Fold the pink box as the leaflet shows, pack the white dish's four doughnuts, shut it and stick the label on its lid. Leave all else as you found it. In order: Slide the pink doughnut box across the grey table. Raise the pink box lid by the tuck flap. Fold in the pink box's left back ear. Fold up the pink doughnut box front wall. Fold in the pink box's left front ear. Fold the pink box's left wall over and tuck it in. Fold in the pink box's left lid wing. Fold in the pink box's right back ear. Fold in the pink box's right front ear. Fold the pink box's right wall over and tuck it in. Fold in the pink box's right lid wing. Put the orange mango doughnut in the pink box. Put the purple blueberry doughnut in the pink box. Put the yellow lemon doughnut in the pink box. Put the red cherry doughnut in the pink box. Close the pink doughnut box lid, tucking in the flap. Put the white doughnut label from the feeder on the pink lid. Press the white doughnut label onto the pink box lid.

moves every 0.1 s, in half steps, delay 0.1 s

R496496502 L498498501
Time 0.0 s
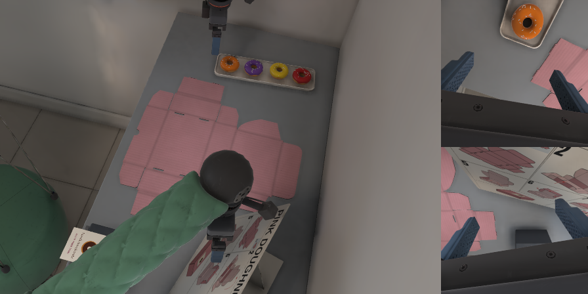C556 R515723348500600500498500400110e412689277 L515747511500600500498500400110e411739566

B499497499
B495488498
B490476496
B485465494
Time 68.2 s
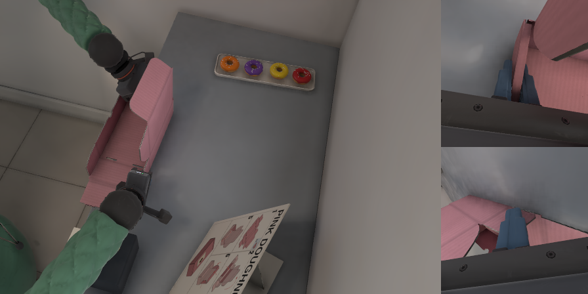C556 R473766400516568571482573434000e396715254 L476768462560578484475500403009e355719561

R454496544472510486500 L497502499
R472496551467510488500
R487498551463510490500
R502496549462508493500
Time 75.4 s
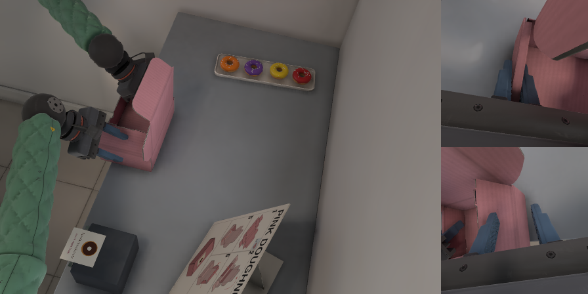C556 R462748412567574512486528405047e423693281 L477768462560579485476500403009e355719560

R518548521498502501500e504526533 L497500497500504500497
R508550508492504501500e506520534 L497500497500504500497
R503548497483506505500
R500544489473510507500
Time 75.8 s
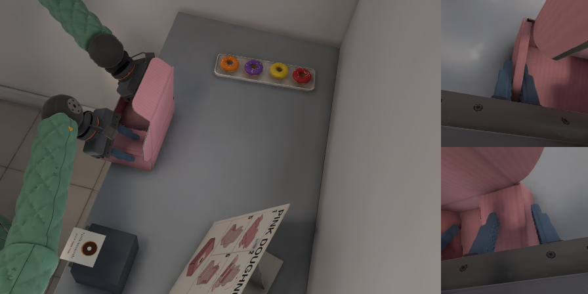C556 R465756416565575510485526405047e424697286 L477768462560579485476500403009e355719560

R494538485469512509500
R494530485473510507500
R494524487478508505500e512500543
R494514492486504504500
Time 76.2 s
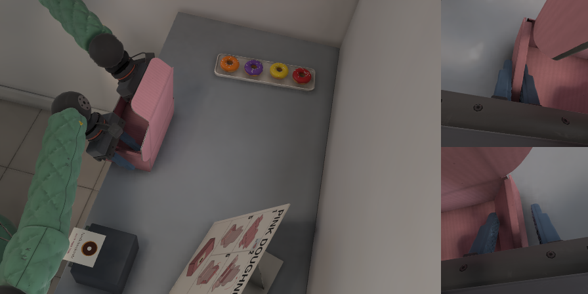C556 R465765414561578491477506403047e426698295 L477768462560579485475500403009e356719561

R496502495494502502500
L497500499500500500497
R499496498500500500486 L497500499500500500497
R499498498 L497500499500500500497
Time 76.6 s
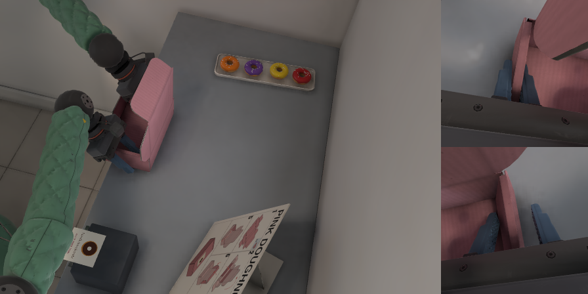C556 R465767413560579485475500403047e427697298 L476768462560579484475500403009e355719561

L497500499500500500497
L499500503502500499497
R498498494498502501478 L499500503500500500497
L499500503500500500497
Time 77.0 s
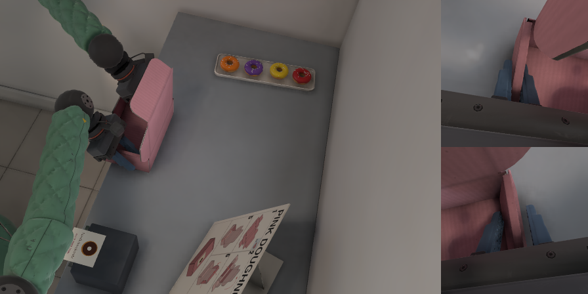C556 R465767413560579485476501403034e427697298 L476768462560579484475500403009e356719560

R499502492
hold
R498504496496500502492
R498504496498500501492
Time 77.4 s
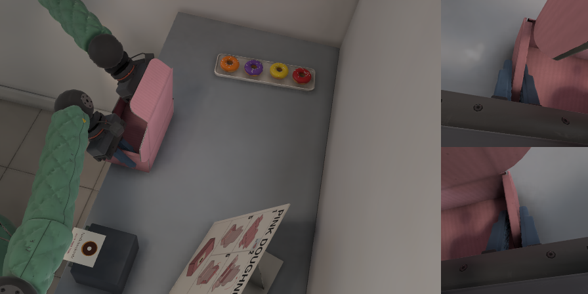C556 R465766413560579486475501403016e427697298 L476768462560579484475500403009e356720560

R499504498498500501495
R499504498498500501495
hold
R499500498
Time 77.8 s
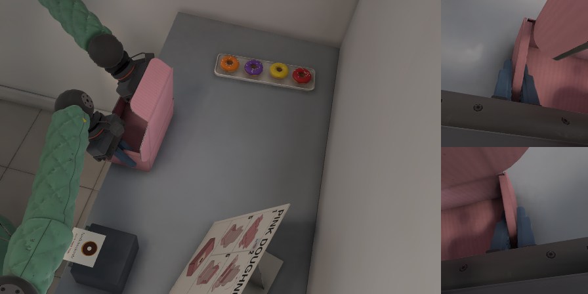C556 R465767413559579484475500403009e427697298 L476768462560579484475500403009e355719560

R499496498
hold
hold
hold
R497504499500500500504
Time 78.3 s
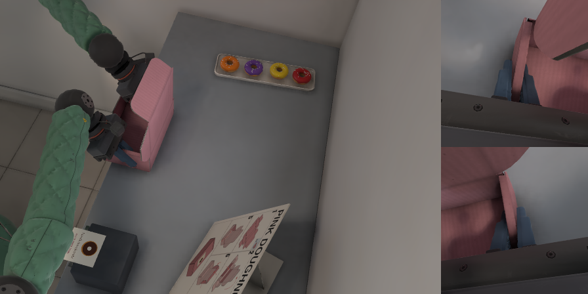C556 R465766413560579485475500403009e427697298 L476768462560579484475500403009e355719561

R497512499
R497518499
R497524499
R497528499500500500504
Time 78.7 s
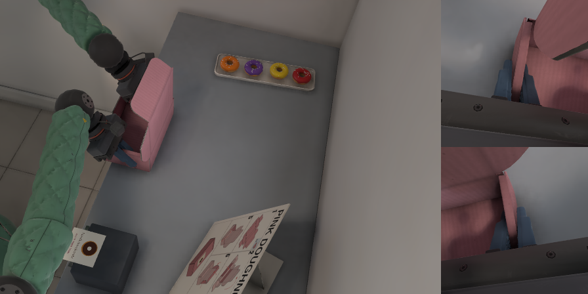C556 R465767413560579485475500403009e427698298 L476768462560579485475500403009e356719560

R497532497
R497530497502500499504
Re499510507
R499520498499500498500
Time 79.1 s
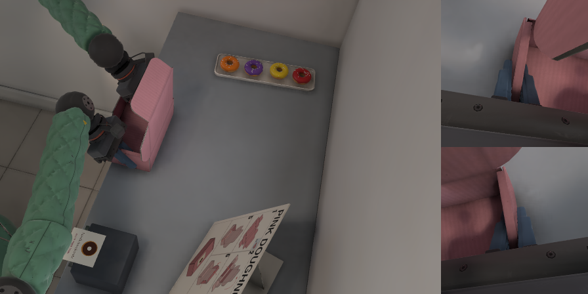C556 R465769413559579485475500403010e426699298 L476768462560579485475500403009e356719560

hold
R499516498499500498510
R499510498500500500507
R498496496501500497521
